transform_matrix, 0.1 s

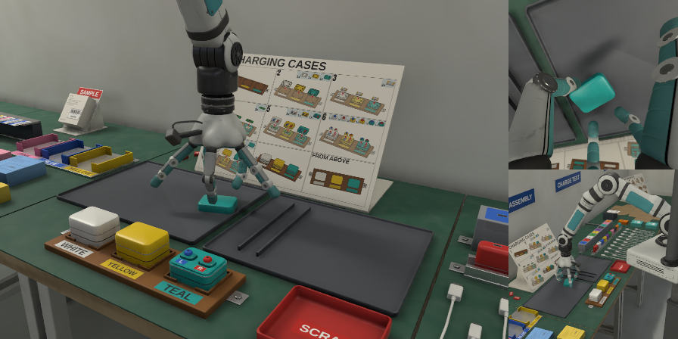R 561 263 43, 0 -1 -100, 75 66 -1, 70, tips 0 -43 147, 113 -36 129, 25 35 146, -25 35 147, -113 -37 129. Base. Camera 136 -395 370, 57 74 -35, 79 -61 2
matrix: -0.665 0.747 -0.004 0.561 0.747 0.665 -0.007 0.263 -0.003 -0.008 -1.000 0.043; gripper: 0.070; thumb: 0.000 -0.043 0.147; index: 0.113 -0.036 0.129; middle: 0.025 0.035 0.146; ring: -0.025 0.035 0.147; little: -0.113 -0.037 0.129
base: 0.000 0.000 0.000

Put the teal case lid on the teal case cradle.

matrix: -0.658 0.753 0.003 0.560 0.753 0.658 0.001 0.263 -0.002 0.003 -1.000 0.039; index: 0.113 -0.037 0.129; middle: 0.026 0.035 0.146; little: -0.113 -0.036 0.129
